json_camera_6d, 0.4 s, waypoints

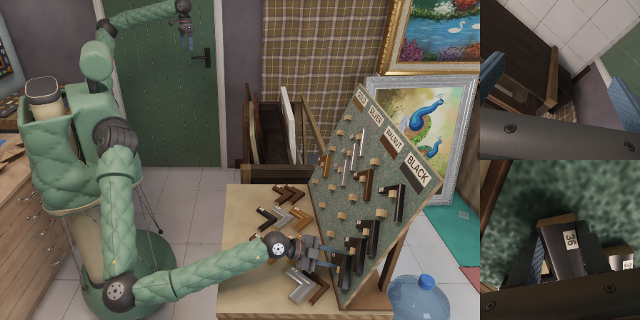R 313 325 1087, 96 25 14, 21 -95 23, 35. L -297 -639 1850, 1 84 54, -47 -47 74, 110. Base. Camera 1689, -1 -84 -54
{"right": {"position": [0.313, 0.325, 1.087], "rotation": [-0.189, 0.193, 0.963, 0.214, -0.949, 0.232], "gripper": 0.035}, "left": {"position": [-0.297, -0.639, 1.850], "rotation": [-0.880, 0.258, -0.398, -0.474, -0.470, 0.744], "gripper": 0.110}, "base": [0.000, 0.000, 0.000]}

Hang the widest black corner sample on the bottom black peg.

{"right": {"position": [0.319, 0.330, 1.090], "rotation": [-0.195, 0.187, 0.963, 0.219, -0.948, 0.229], "gripper": 0.025}, "left": {"position": [-0.298, -0.640, 1.850], "rotation": [-0.880, 0.259, -0.398, -0.474, -0.469, 0.745], "gripper": 0.110}, "base": [0.000, 0.000, 0.000]}
